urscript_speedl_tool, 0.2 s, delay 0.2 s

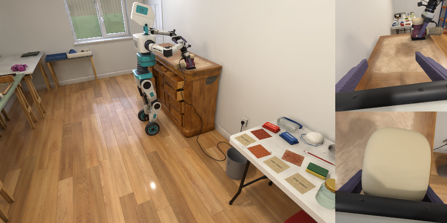R 222 692 2169, 34 93 14, 38 0 -92, 98. L 170 545 2697, 50 31 -81, -85 1 -52, 128. Base. Camera 1669, -2 52 86, 100 4 0

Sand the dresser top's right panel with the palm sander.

speedl(in_tool([0.015, -0.087, 0.000, 0.00, 0.00, 0.00]), a=5) # right
rq_move(80) # right
speedl(in_tool([0.000, 0.000, 0.000, 0.00, 0.00, 0.00]), a=5) # left
rq_move(0) # left
set_base([0.000, 0.000, 0.00])
